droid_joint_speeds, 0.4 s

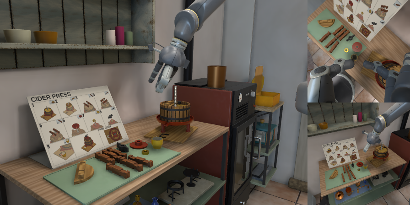R joints 15 29 34 111 -15 27 57, 627 193 228, 29 29 -91, 72 -70 1, 23, tips 0 -24 158, 30 125 157, 0 22 160, -30 125 157. Torso joints 705. Camera -27 891 381, 68 -70 -20, -72 -70 0

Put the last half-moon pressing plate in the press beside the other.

[-0.91, 0.00, -0.63, -0.04, -0.12, -0.14, 1.01, 0.85, 0.000, 0.000, 0.000, 0.000, 0.000, 0.000, 0.000, 0.000, 0.000, 0.000, 0.000, 0.000, 0.000]
